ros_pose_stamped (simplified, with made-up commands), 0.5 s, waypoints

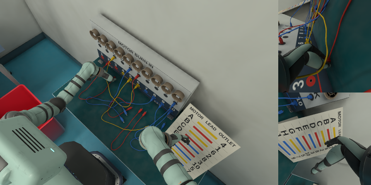R 459 -298 285, -10 -56 -82, 98 -18 0, 81, tips 13 -10 103, 18 89 104, 3 90 105. L 623 296 13, 57 7 -82, -12 99 0, 2, tips 12 -28 105, 13 -50 107, 5 -36 62. Base. Camera 230 -235 1075, 36 27 -89, 66 -75 4
right_pose: {position: {x: 0.4593, y: -0.2977, z: 0.2848}, orientation: {x: 0.734, y: 0.610, z: -0.229, w: 0.193}}
right_gripper: {position: 0.0806}
right_thumb: {thumb_x: 0.0126, thumb_y: -0.0104, thumb_z: 0.1033}
right_index: {index_x: 0.0178, index_y: 0.0890, index_z: 0.1043}
right_middle: {middle_x: 0.0034, middle_y: 0.0896, middle_z: 0.1053}
left_pose: {position: {x: 0.6233, y: 0.2956, z: 0.0127}, orientation: {x: -0.059, y: 0.952, z: 0.020, w: 0.298}}
left_gripper: {position: 0.0024}
left_thumb: {thumb_x: 0.0124, thumb_y: -0.0281, thumb_z: 0.1054}
left_index: {index_x: 0.0130, index_y: -0.0499, index_z: 0.1067}
left_middle: {middle_x: 0.0051, middle_y: -0.0363, middle_z: 0.0622}
base: {forward: 0.0000, left: 0.0000, turn_left: 0.000}

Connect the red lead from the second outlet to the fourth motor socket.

right_pose: {position: {x: 0.4597, y: -0.2973, z: 0.2847}, orientation: {x: 0.734, y: 0.610, z: -0.229, w: 0.193}}
right_thumb: {thumb_x: 0.0126, thumb_y: -0.0103, thumb_z: 0.1033}
left_pose: {position: {x: 0.6241, y: 0.2915, z: 0.0219}, orientation: {x: -0.059, y: 0.952, z: 0.020, w: 0.298}}
left_gripper: {position: 0.0000}
left_thumb: {thumb_x: 0.0134, thumb_y: -0.0436, thumb_z: 0.1002}
left_index: {index_x: 0.0154, index_y: -0.0329, index_z: 0.1005}
left_middle: {middle_x: 0.0052, middle_y: -0.0364, middle_z: 0.0567}
